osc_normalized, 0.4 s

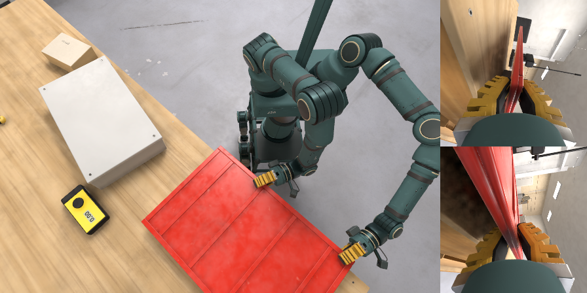R 497 -208 59, 34 -94 -5, 4 -4 100, 11. L 753 46 59, 50 -87 -6, 4 -4 100, 10. Camera 758 -334 982, -41 -1 -91, 2 100 -2

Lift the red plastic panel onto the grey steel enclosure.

[0.002, 0.002, 0.065, -0.077, -0.079, 0.000, 0.89, -0.001, 0.002, 0.067, -0.069, -0.063, 0.000, 0.93]
